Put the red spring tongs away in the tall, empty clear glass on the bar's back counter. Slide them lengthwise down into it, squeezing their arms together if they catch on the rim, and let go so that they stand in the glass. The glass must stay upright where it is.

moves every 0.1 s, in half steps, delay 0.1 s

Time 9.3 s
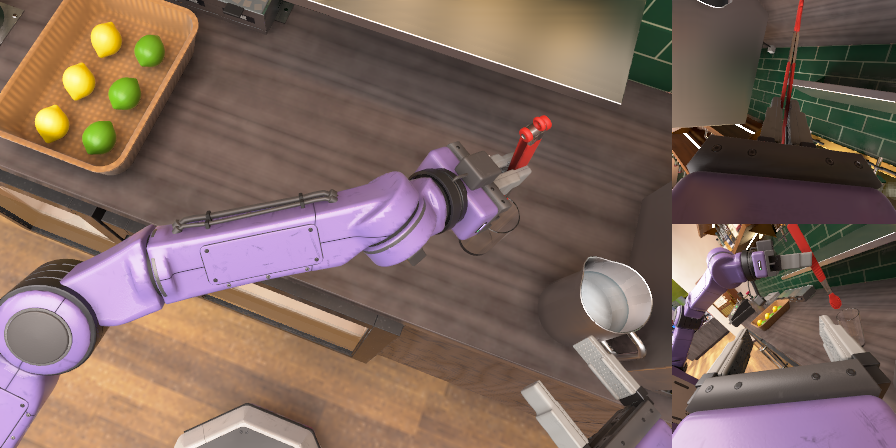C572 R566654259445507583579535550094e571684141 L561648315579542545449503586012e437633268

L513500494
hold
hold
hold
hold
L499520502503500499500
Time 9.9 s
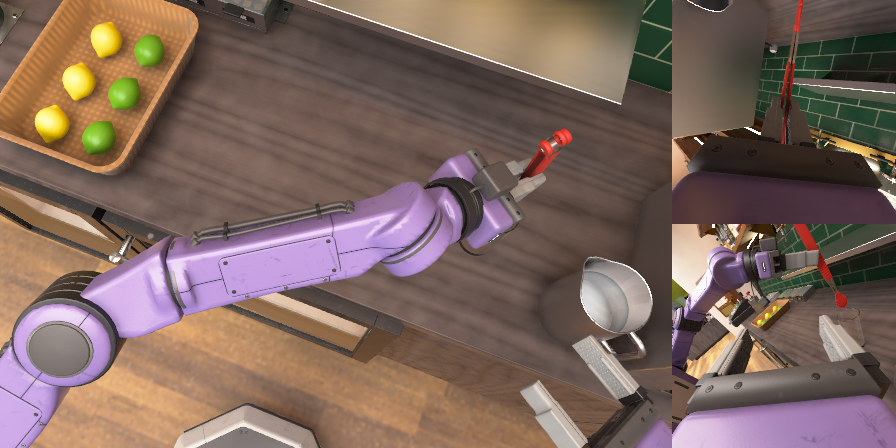C572 R566654259445507583579535550094e571684141 L563648314579541545450500587012e439634267

L499542502
L503570503502500501500
L505584504499500504500
L511596506496500505500
L514596508496500505500
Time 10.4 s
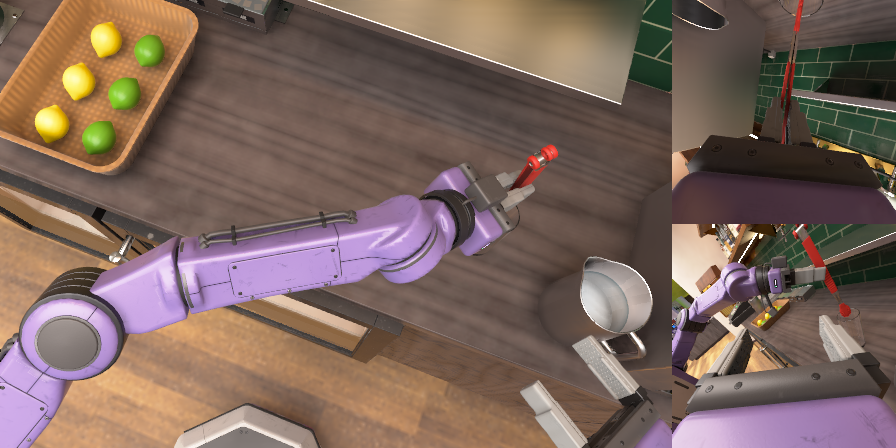C572 R566654259445507583579535550094e571684141 L564660315579542545450499587012e439637268

L514596508496500505500
L511596506
L505588504499500504500
L502578501
L499560497
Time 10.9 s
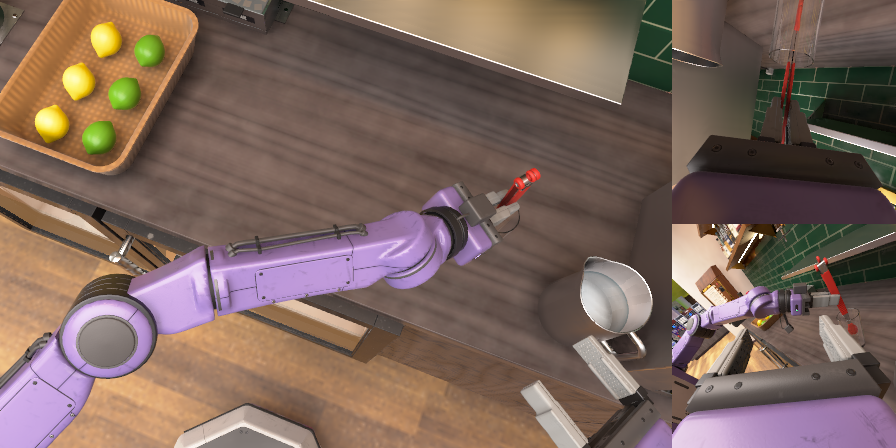C572 R566654259445507583579535550094e571684141 L566680316577545544450500587012e443646269

L499542497
L498524499
hold
hold
hold
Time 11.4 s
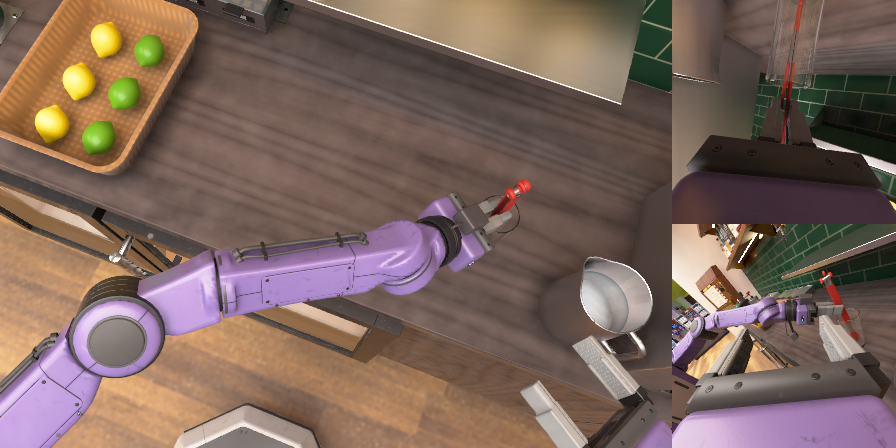C572 R566654259445507583579535550094e571684141 L566687316578545544451500587012e444650269

hold
L500502500500500500540
L500502500500500500540
L500502500500500500540
L500500500500500500514
L498498499
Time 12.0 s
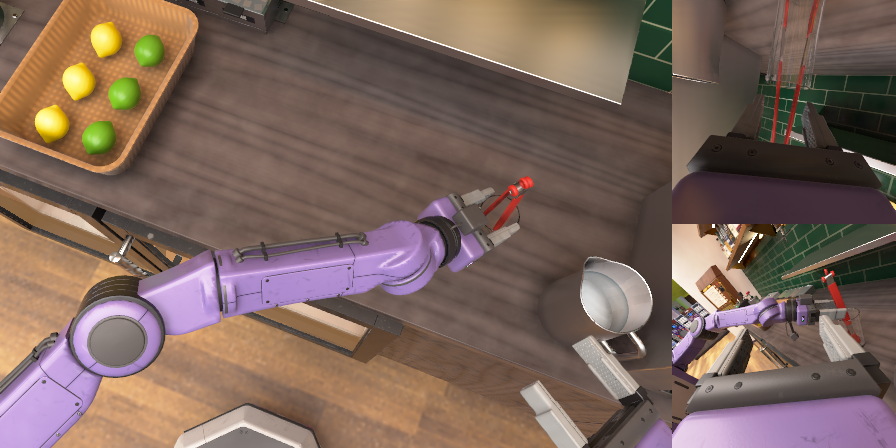C572 R566654259445507583579535550094e571684141 L566687316578545544450500587062e444650269

hold
L496496499500500500532
L486492492
L468484484
L440470467
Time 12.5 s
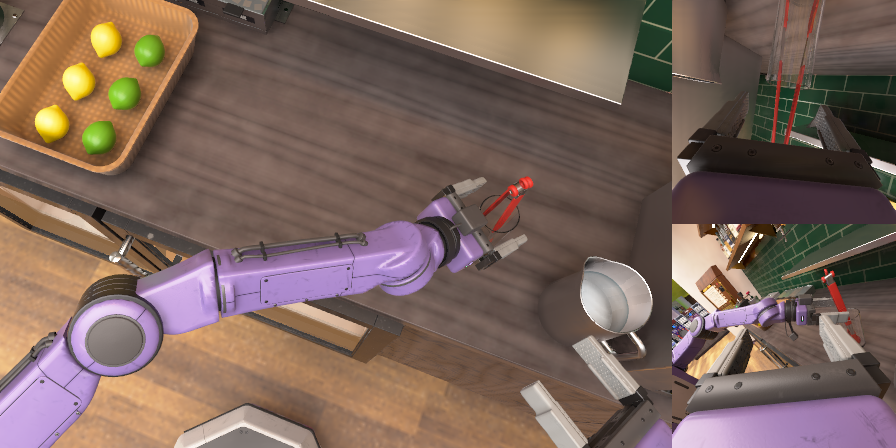C572 R566654259445507583579535550094e571684141 L566687316578545544451500587093e443649270

L417456454
L402448444
L400448443
L412454450
L432464459499500502500
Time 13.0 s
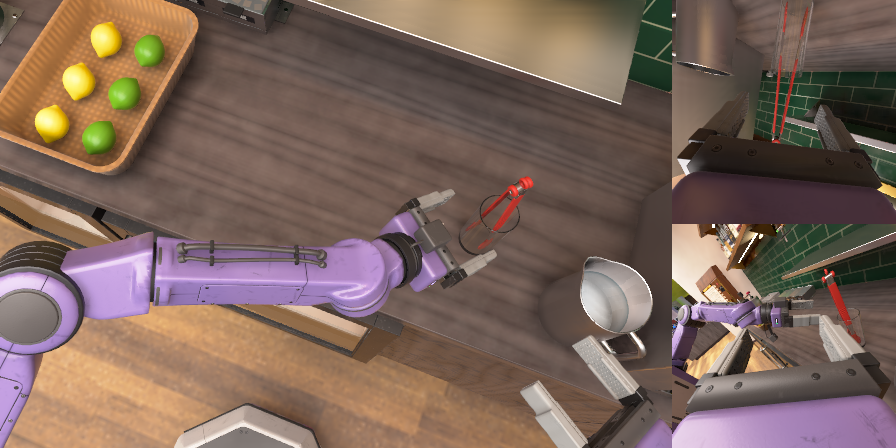C572 R566654259445507583579535550094e571684141 L550678307578545545450500587093e426632274

L459480474
hold
hold
hold
hold
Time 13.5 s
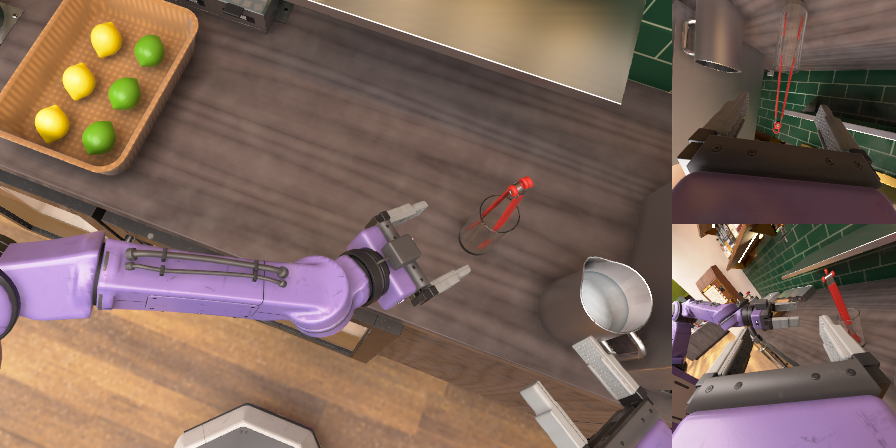C572 R566654259445507583579535550094e571684141 L541674301577545544450500587093e418625274

hold
hold
hold
hold
hold
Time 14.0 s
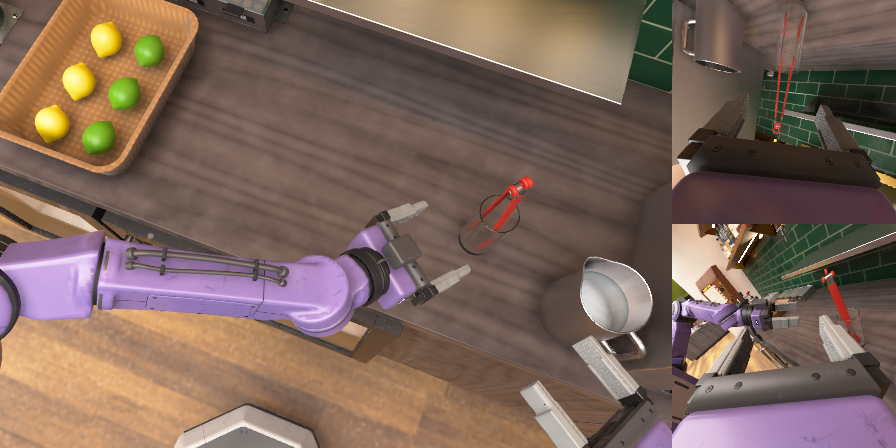C572 R566654259445507583579535550094e571684141 L541674301577545544450500587093e418625274

hold
hold
hold
hold
hold
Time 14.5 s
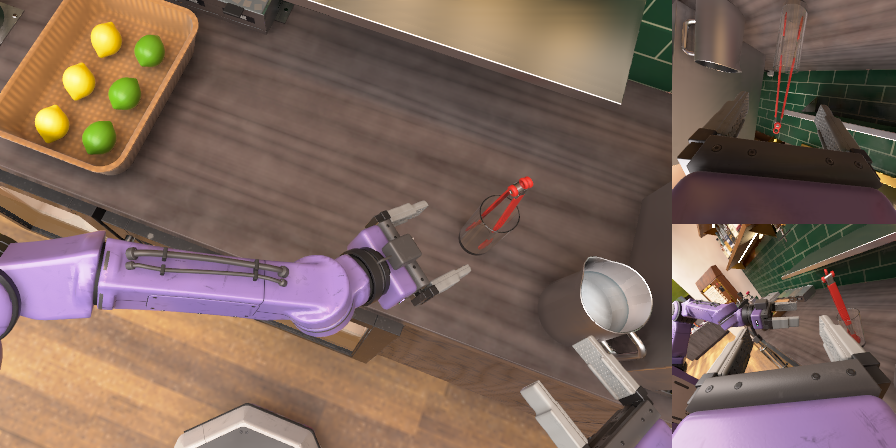C572 R566654259445507583579535550094e571684141 L541674301577545544450500587093e418625274

done
